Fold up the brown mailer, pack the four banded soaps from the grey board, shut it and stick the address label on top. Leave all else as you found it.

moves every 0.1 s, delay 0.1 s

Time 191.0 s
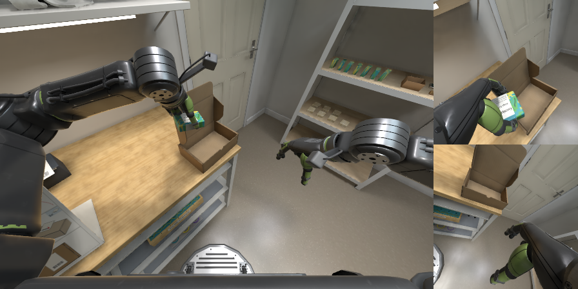C548 R559596313502600493466507594091t515494624i524600626m506599625r490540566l479540559e632559255 L482573343525596510544498410057t516489624i523417626m507417625r490457556l478458551e405543302 E500548

L534527524502493497500e538514517
L533528524501492497500e536513514
L532528524501491497500e537514512
L528529524502490497500t500479497
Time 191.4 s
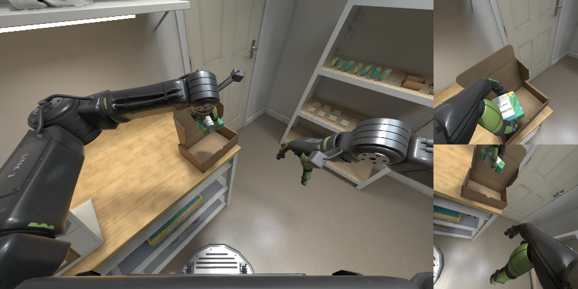C548 R559595313502600493466507594091t515494624i524600626m506599625r490540566l479540559e632559254 L497585354527595515553498415057t516489624i523417626m507417625r490457556l478458551e421548309 E500548

L522532525503489496500
L513536527503488495500
L505538528503487495500
L496539526503489496500
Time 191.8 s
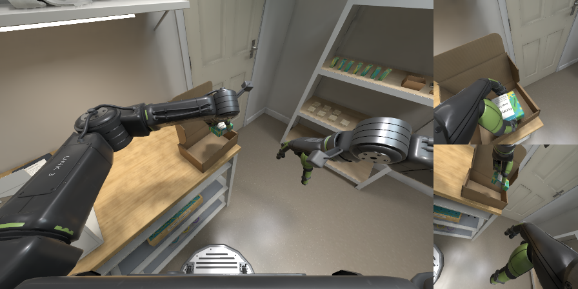C548 R559595313502600493466507594091t515494624i524600626m506599625r490540566l479540559e631559255 L506599366529593523567498425057t515489624i523417626m507417625r490457556l478458551e435557312 E500548

L490538524502493497500
L485538519501496498500
L485537513
L488535507
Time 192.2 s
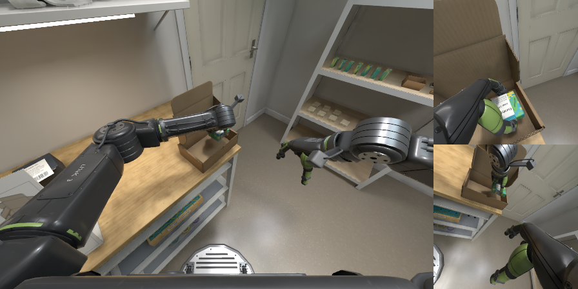C549 R559595312502600493466507594091t515494624i524600626m506599625r490540566l479540559e631559255 L503616376530591528573497432057t515489624i523417626m507417625r490457556l478458551e439567311 E500548

L494532503
L497529500
L499524499e506510497
L499513498
